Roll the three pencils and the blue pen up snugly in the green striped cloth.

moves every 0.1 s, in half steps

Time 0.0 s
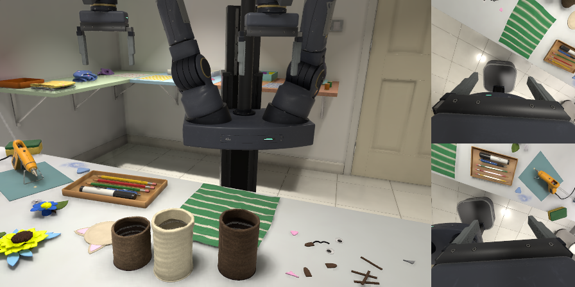C519 R430521467500600500400500496110e455452540 L531523436500600500400500496110e577456498

R502498501 L502498501
B502501495
B507505484
B515510468
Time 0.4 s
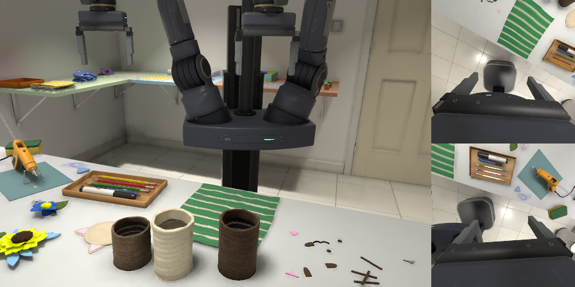C519 R428521468501600500400501499110e456452540 L528523434500600500400500499110e577456496

R504498501 L504500501 B522514453
B527517441
B530519435
B532520431
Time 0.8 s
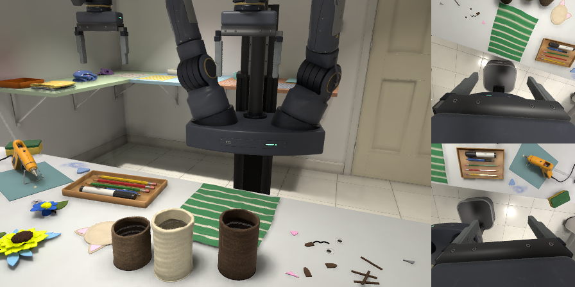C519 R424521476501600500402500517110e463452542 L516523424500600500401500517110e575456478

B531519432
B529518435
B526516443
B520513457
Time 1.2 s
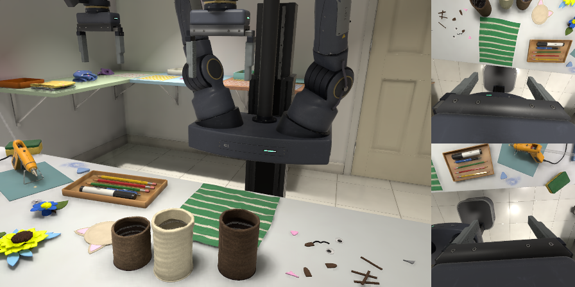C519 R420521484501600500406500535110e471452542 L501523416500600500406500535110e569456458

B513509471
B506504486
hold
hold
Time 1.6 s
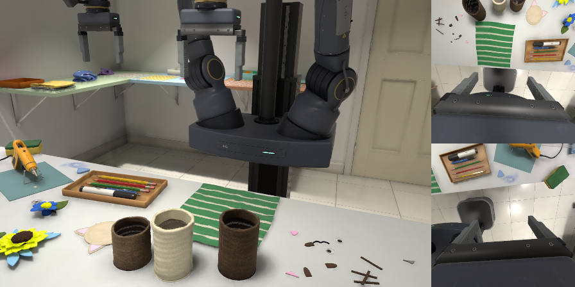C519 R419521486501600500408500538110e473452542 L498523416500600500408500538110e567455453

hold
hold
hold
hold
R503500500500502500460 L504500501500500500460
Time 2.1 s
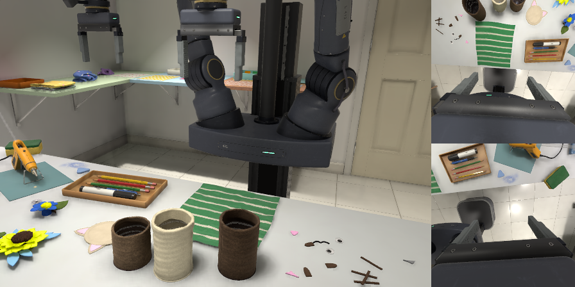C519 R419521486501600500408500538110e473452542 L498523415500600500408500538110e566456453

R504504495500504500460 L508504499500500500460
R508514486500512500460 L516512495500500500460
R512524474500520500500 L525522489
R514536461499530502500 L537534483500500500460
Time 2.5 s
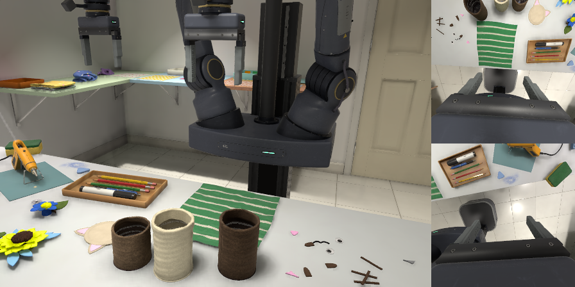C519 R420524483501600500411501546096e471452540 L501526414501600500408500538084e568455452

R517548450499540502460 L545544479500500500460
R517552446500544500460 L549548477500500500460
R520556443500544500466 L552552476499500502468
R520554443499544502500 L552552476
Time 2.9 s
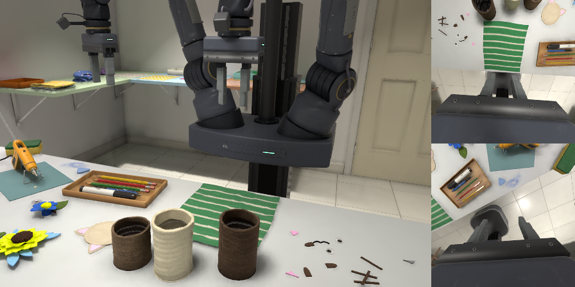C519 R424536471501600501430500572060e464453533 L511537409500600500408500538027e573455450

R520554443499546502500 L555550476500500500500
R518556441498546499500 L553550475
R519558440498548499500 L553552475
R517556443499546502500 L552552476
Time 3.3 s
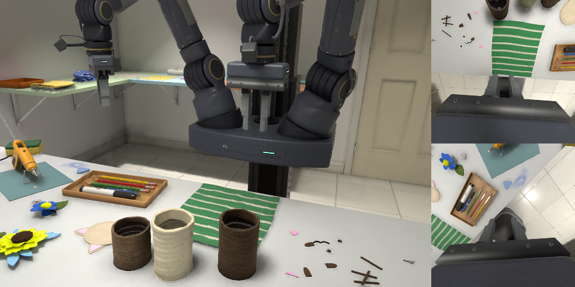C519 R427549458501600501459500591036e456455522 L522548403500600500408500538024e577456448

R519554444499546502500 L552550476
R520554443499548502500 L553552475
R518554441500546500500 L553552475
R518556441498546499500 L553552475
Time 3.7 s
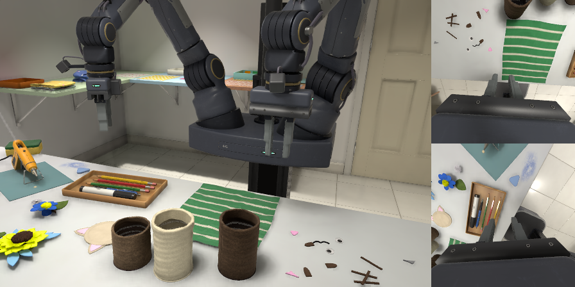C519 R431561445500600501492499600036e450460508 L533560397500600500408500538024e579458444

R518558441497546500500 L552552476
R517554446499544502500 L551548478
R518548449500542500500 L547544480
R514540458500534500500 L539538481
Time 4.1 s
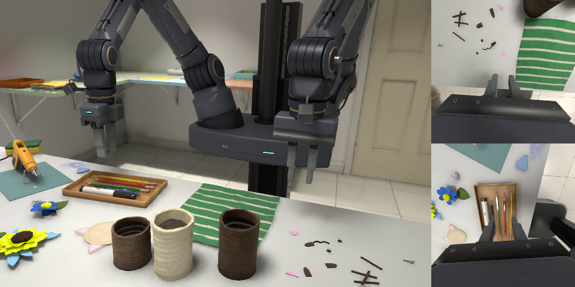C519 R435573432500600501526499597036e448466492 L544571392500600500408500538024e581461438

R510530470499524502500 L528528486
R507516483497516500500 L518514493
R503506492 L508506499
R501500498500502500500 L504502501
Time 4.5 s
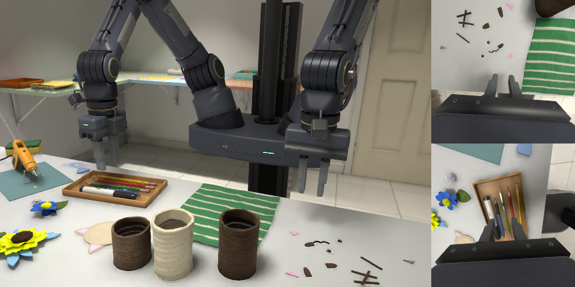C519 R436578428500600500538500593036e448469487 L548575390500600500408500538024e582462436

R500500500
L502498501
hold
hold
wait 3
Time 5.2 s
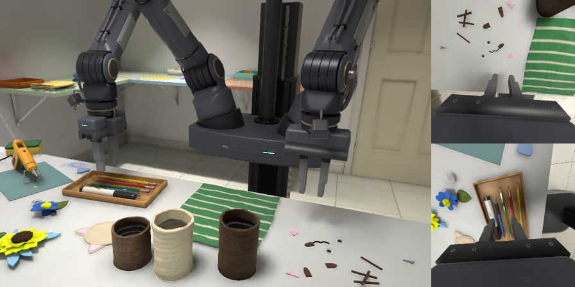C519 R436578428500600501538500593036e448469486 L548575390500600500408500538024e582462436

R502496504 L500498503
hold
hold
hold
R502500501500498500496
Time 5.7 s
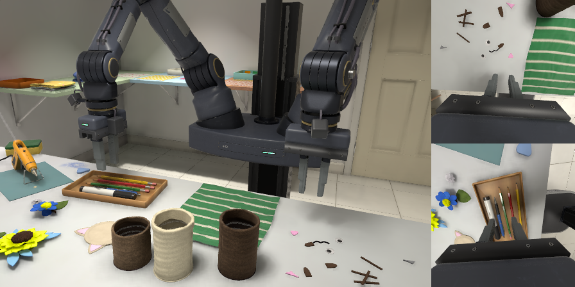C519 R436578428500600501538500593036e449469487 L548575390500600500408500538024e582462436

R504502501500496500500
R507506500500492500500
R511512498497486500500
R516520499497486500500
